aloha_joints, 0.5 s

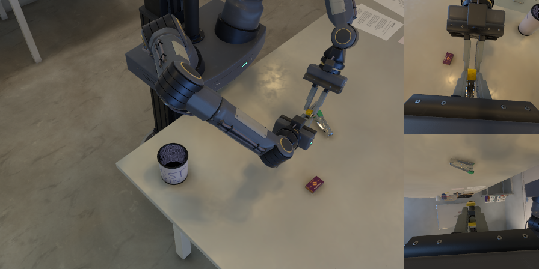R joints 26 60 29 83 24 62 60, 506 -46 926, -17 92 -36, -98 -18 0, 13. L joints -19 41 -7 98 32 36 89, 501 -20 953, 11 -58 -81, -98 -18 0, 17. Torso joints 523. Base. Camera 864 -846 1923, -43 43 -79, 71 70 0
[-0.332, 0.707, -0.114, 1.706, 0.553, 0.624, 1.547, 0.15, 0.454, 1.045, 0.503, 1.444, 0.422, 1.080, 1.040, 0.12, 0.523, 0.000, 0.000, 0.000]

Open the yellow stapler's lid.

[0.181, 0.665, 0.286, 1.821, 0.995, 0.718, 0.951, 0.00, 0.546, 1.163, 0.551, 1.371, 0.481, 1.197, 0.963, 0.00, 0.523, 0.000, 0.000, 0.000]
